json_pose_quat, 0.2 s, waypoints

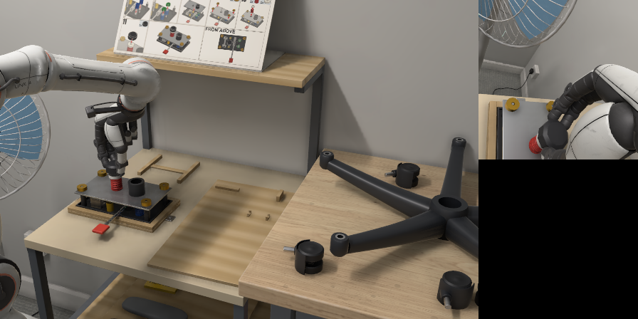R 560 67 128, 1 1 -100, 50 87 1, 38, tips 21 39 176, 34 98 178, 9 97 177, -14 57 89, -30 57 80. Base. Camera -494 -786 785, 81 39 -44, 43 -90 1
{"arm": {"position": [0.560, 0.067, 0.128], "rotation": [0.002, 0.258, 0.966, 0.004], "gripper": 0.038, "thumb": [0.021, 0.039, 0.176], "index": [0.034, 0.098, 0.178], "middle": [0.009, 0.097, 0.177], "ring": [-0.014, 0.057, 0.089], "little": [-0.030, 0.057, 0.080]}, "base": [0.000, 0.000, 0.000]}

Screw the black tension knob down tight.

{"arm": {"position": [0.560, 0.067, 0.127], "rotation": [0.002, 0.378, 0.926, 0.003], "gripper": 0.023, "thumb": [0.023, 0.057, 0.171], "index": [0.032, 0.085, 0.175], "middle": [0.009, 0.086, 0.174], "ring": [-0.014, 0.058, 0.085], "little": [-0.030, 0.058, 0.077]}}
